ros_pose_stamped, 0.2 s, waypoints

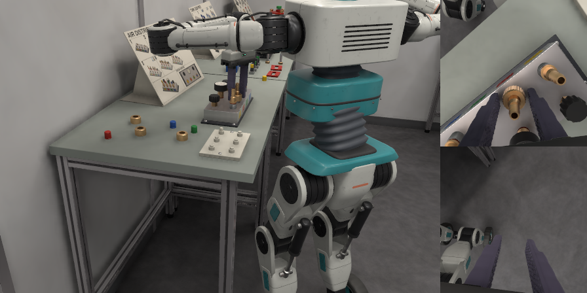R 300 -399 1028, 0 0 -100, -5 -100 0, 40. L 310 202 929, 0 1 -100, -36 93 1, 47. Base. Camera -928 835 1390, 82 -38 -43, -41 -91 2
right_pose: {position: {x: 0.2997, y: -0.3993, z: 1.0278}, orientation: {x: -1.000, y: 0.023, z: 0.000, w: 0.000}}
right_gripper: {position: 0.0395}
left_pose: {position: {x: 0.3099, y: 0.2021, z: 0.9293}, orientation: {x: 0.185, y: -0.983, z: -0.003, w: 0.001}}
left_gripper: {position: 0.0465}
base: {forward: 0.0000, left: 0.0000, turn_left: 0.000}

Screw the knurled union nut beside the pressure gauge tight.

right_pose: {position: {x: 0.2996, y: -0.3993, z: 1.0277}, orientation: {x: -1.000, y: 0.023, z: 0.000, w: 0.000}}
left_pose: {position: {x: 0.3099, y: 0.2032, z: 0.9291}, orientation: {x: 0.398, y: -0.917, z: -0.003, w: 0.001}}
